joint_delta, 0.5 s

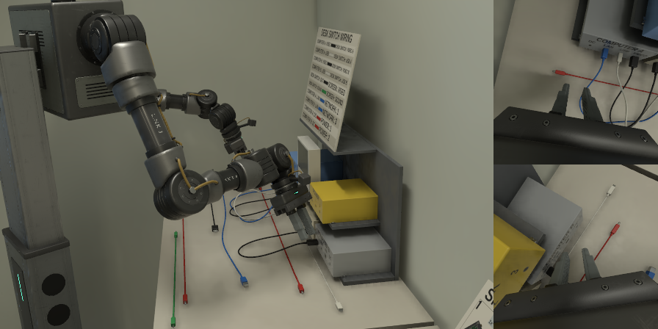R joints 0 27 -1 100 -20 -94 99, 430 -485 898, 12 -46 -88, -97 -24 0, 25. L joints 48 5 -48 50 -47 -44 56, 669 61 908, 36 -22 -91, -52 -85 0, 25. Torso joints 928. Base. Camera -460 -1422 1486, 57 76 -29, 79 -61 -5

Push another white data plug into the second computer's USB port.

R473532585393560549518500 L500500500499500500499500
